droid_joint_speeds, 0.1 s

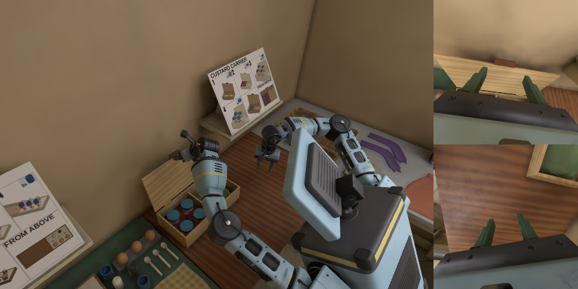R joints 150 35 -108 95 -69 85 121, 538 -179 180, 3 2 -100, 90 42 3, 48. L joints 140 14 -86 54 67 -67 42, 787 120 332, 77 -4 -63, -4 -100 1, 77. Torso joints 336. Base. Camera 81 684 1141, 51 -57 -65, -74 -67 0

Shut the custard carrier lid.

[-0.01, 0.02, 0.00, 0.01, -0.01, 0.00, -0.06, 0.56, -0.08, -0.16, -0.01, -0.34, -0.10, 0.13, 0.04, 0.30, 0.002, 0.000, 0.000, 0.00]
